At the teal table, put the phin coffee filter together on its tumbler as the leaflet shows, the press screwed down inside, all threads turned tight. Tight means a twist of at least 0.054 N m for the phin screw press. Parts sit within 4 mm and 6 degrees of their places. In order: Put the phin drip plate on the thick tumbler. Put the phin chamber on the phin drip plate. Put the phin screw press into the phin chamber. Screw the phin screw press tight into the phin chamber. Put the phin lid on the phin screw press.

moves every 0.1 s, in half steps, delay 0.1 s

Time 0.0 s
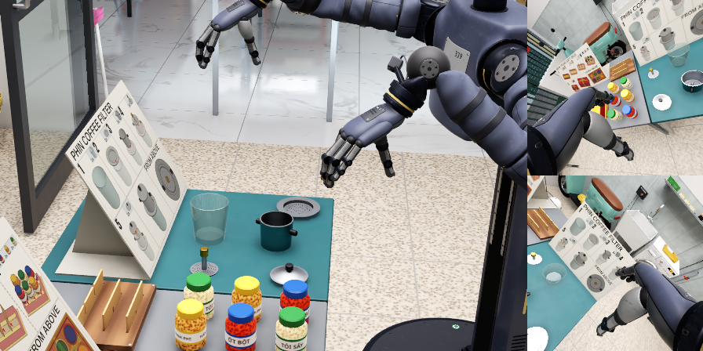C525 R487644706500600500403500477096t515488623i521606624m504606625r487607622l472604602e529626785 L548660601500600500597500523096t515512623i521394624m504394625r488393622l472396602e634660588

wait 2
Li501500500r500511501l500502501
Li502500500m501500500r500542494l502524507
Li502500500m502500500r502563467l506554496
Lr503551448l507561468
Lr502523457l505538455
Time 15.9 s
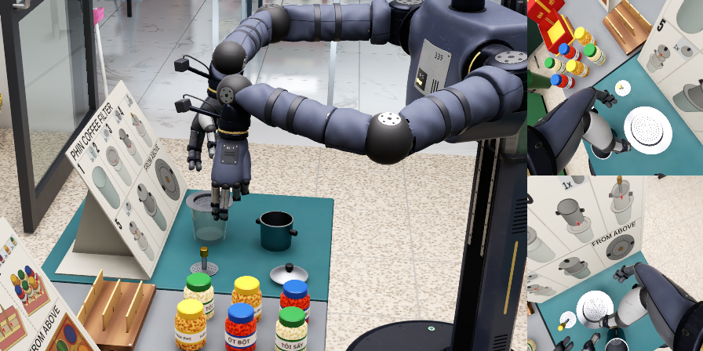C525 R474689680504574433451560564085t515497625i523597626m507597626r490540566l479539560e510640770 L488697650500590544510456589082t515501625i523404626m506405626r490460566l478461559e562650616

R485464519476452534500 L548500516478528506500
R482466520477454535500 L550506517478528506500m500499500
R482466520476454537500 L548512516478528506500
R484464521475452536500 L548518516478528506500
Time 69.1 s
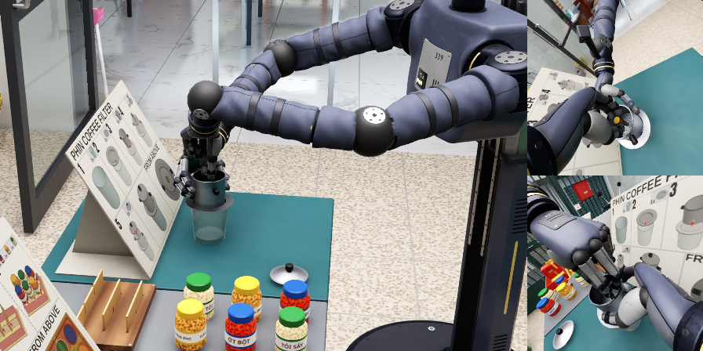C525 R478700663537548421409500458060t514509624i523584625m507583625r490543556l478542551e516667784 L479690663501600498517498401017t516470624i524438625m506437625r491461559l478460553e556651627

Lm501499500r499499504
Ll500499503
Lr500499503l500499502
L500502500500480500500r500500502
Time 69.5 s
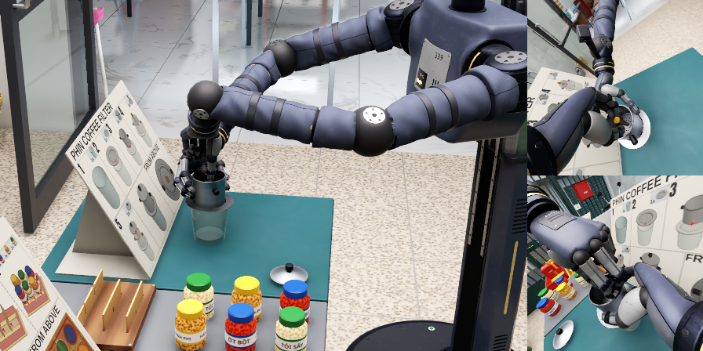C525 R478700664537548421409500458060t514509624i523584625m507583625r490543556l478542551e516667784 L479690663501600498517497401023t515471624i524434625m506434625r490460563l479461558e556651627

L499504502498456499500r500500502l500500501e529512457
L501502498499432502500
Rt504537492i499484499 L501498498498414503500
L502498501499408502500
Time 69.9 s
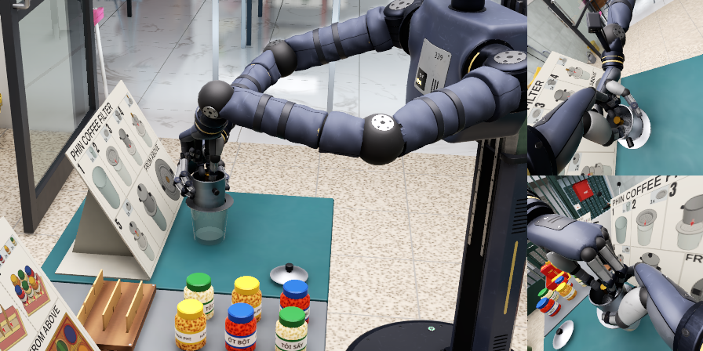C525 R478700664537548421409500458060t514509624i523584625m507583625r490543556l478542551e516667784 L478690663501600497545496411023t515472624i524434625m507434625r490460566l478461559e561653619

L501498505501408503500e527522474
L501500505500408504500e513550501
L501500503500402504500e500566528
L498500499499392502500i500501500
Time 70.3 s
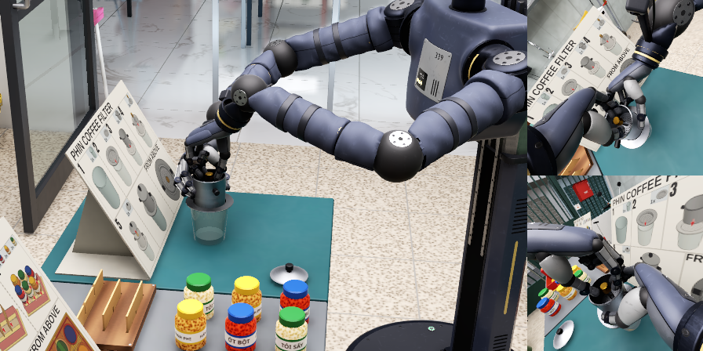C525 R478700663537548421409500458060t515509624i523584626m507583625r490543556l478542551e516667784 L479690663501600497594498467023t515472624i524434625m507434625r490460566l478461559e567662615

L498500499499384502500t500496500i500505500m500504500
L499500502498382503500
L501500503496380502500i500505500m500504500
L501502503497380501500t500497500i500505500m500504500e446482594
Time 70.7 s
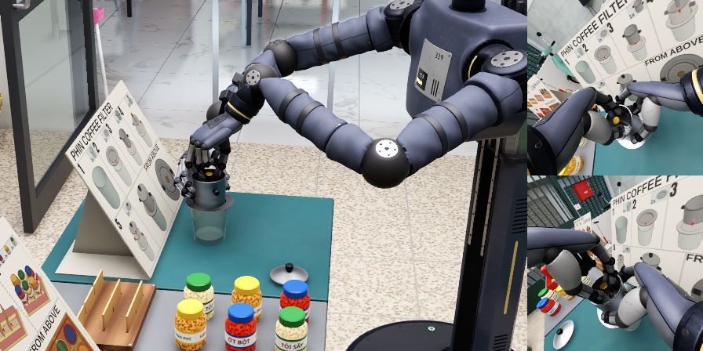C525 R479700663537548421409500458060t515509624i523584626m507583625r490543556l478542551e516667784 L479690663501600498592500539017t515469624i524438625m507437625r490460566l478461559e562664624

L501502503497394501500t500497500i500505500m500504500e452458579
L502500501497418501500i500506500m500504501e463446557
L503498499498466499500t500499500i499506500m500499500e481450517
L503498499499518497500t500496499i499503499m499503498e503466471
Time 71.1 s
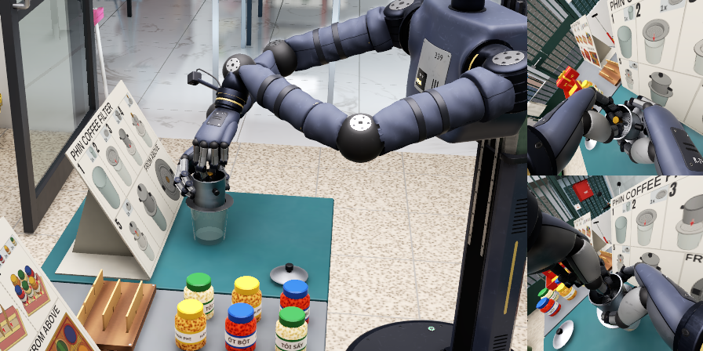C525 R478700664537548421409500458060t515509624i523584626m507583625r490543556l478542551e516667784 L478691663500600498540502591010t515467624i524443626m507440626r490460566l478461559e552657639

L502500497501564498500t501487496i498506497m499507496r500500498l501500498
L502500497502598497500t502480492i498509495m499511495r500500497
L504500498502614497500t502478491i497511495m500511495l501500497
L503500499502620497500i498509496r500500497
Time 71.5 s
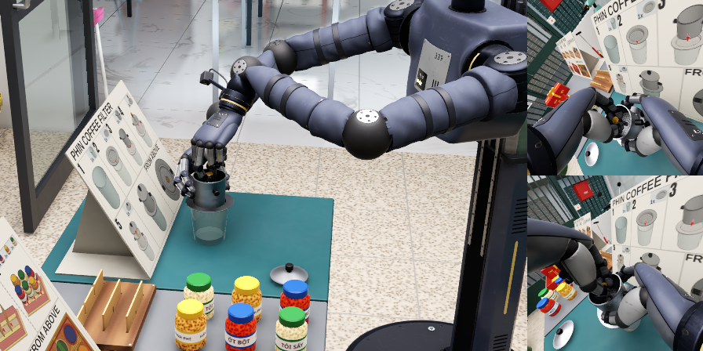C525 R478699663537548421409500458060t515509624i523584626m507583625r490543556l478542551e516667784 L478691663501600497572501569006t516464624i524446625m506441625r490460564l479461558e556654628

L501498498502616497500m500512495r500500497l501500497
L501498498501608498500t501480492
L501498498503600499500r500500497l500500498
Rt502538491i499483498m499482496 L499500497504596498500t500480492l500500498
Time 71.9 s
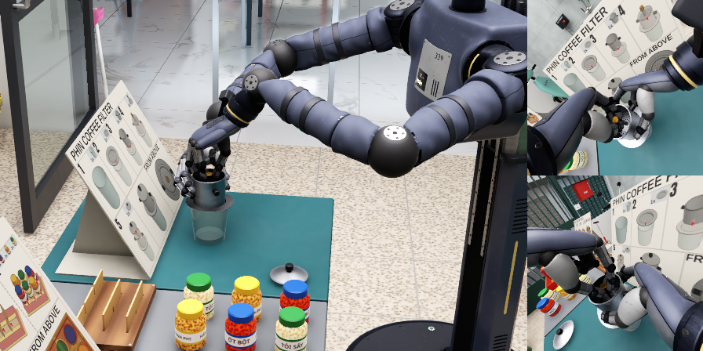C525 R478700663537548421409500458060t516509624i523584626m507583625r490543556l478542551e516667784 L479691663502600496600498493005t516464623i524446625m507441625r490460561l479461555e565655614

L498498499504594498500
L498498499501594498500m499511495r500499498l500499498
L498498499501594498500t497483494i497508497m499509496
L500498500502592497500t495487495i498508497m500506497
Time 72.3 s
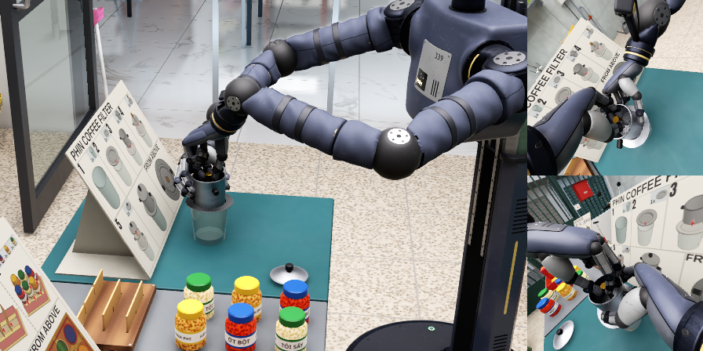C525 R478700663537548421409500458060t516509624i523584626m506583625r490543556l478542551e516666784 L479691662502600497572496430005t519463623i524445625m506442625r490460558l479460553e565655614

Rt501537491 L501500503503580499500t493487495i498509497r499499499l500499499e455474557
L501498503503562499500t494491497i498507498m500504498r500499499
Rt500537492 L502496501500536500500t496498499i499502499m501500500r501500500
Lt499501500i500497500m500499500r500501501l500501501
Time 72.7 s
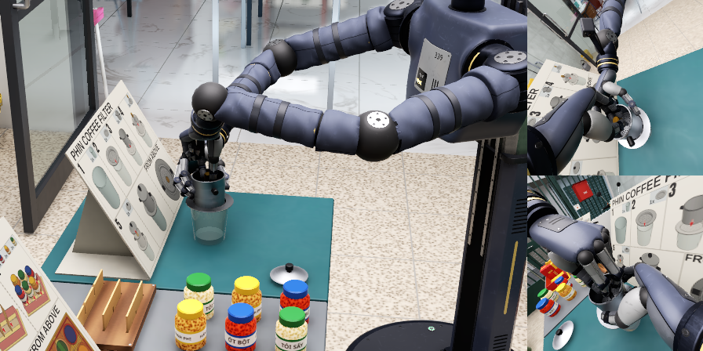C525 R478699664537548420409500458060t516509624i523584625m506583625r490543556l478542551e516666784 L479691663501600498522498403004t521462623i524445625m506442625r490459557l478459551e557651626

Lt499503500i500496500m500498500
L501498498t498504500i500495500m499497500
Rt501535493i499484499m500483497 Lt498505500i500494500m500496500
Lt496507500i500493500m500494500r500500503l501500502
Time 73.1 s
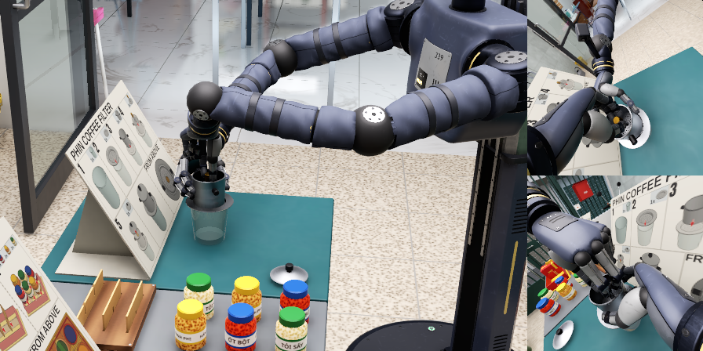C525 R478700663537548421409500458060t514510624i523584625m506584625r490543556l478542551e516666784 L479690663501600497517497401012t520466623i524440625m505439625r490460558l478460552e556650627

Lt496505501m501496500r500501504l501501505
hold
Rt503536492i499483498m500481496 Lr500499504l500500504
Lt499500500r500499504l500500502
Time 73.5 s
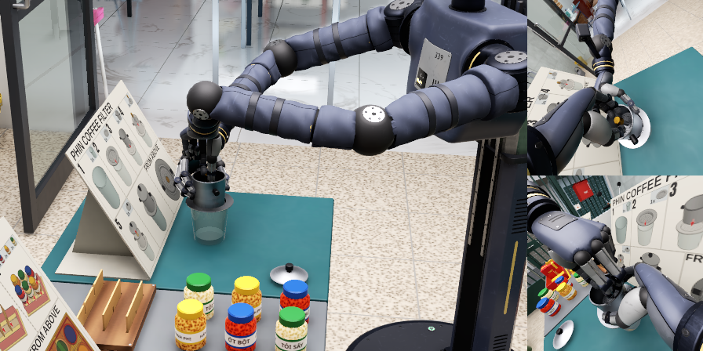C525 R478700663537548421409500458060t514510624i523585626m506584625r490543556l478542551e516666784 L479690663501600497517497401023t516472624i524434625m506435625r490461562l479461557e556650627

Lt499500500l500500502
Lt499500500r500500502
R500500500t502526496i499488499m500487497 L500496500m500499500
R500502500t500508500i500497500m500496500 L503482499
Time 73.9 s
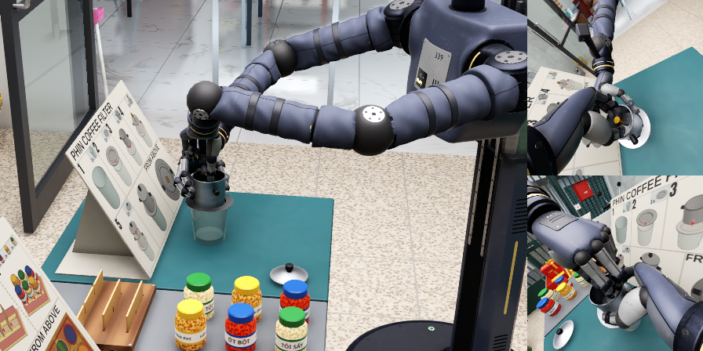C525 R478700663537548421409500458060t514510624i523584626m506584625r490543556l478542551e516666784 L479690663501600497517497401023t515472624i524434625m506435625r490460566l478461559e556650627

R500504500t500499500i500501500m500501500 L507468495t500501500i500499500m500498500
Rt500498500i500502500m500502500 L518470485500496500500
Rt500498500i500503500m500503500 L528480472500492500500
Rt500496500i500504500m500504500 L538492462502490501500e540508438
